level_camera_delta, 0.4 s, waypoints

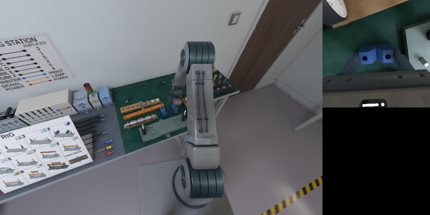R 100 741 591, 0 100 0, 15 0 -99, 75. Base. Head -9 52. Camera 771, 0 78 62, 100 0 0

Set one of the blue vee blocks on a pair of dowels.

R500487499500500500485 B500500500 E501500
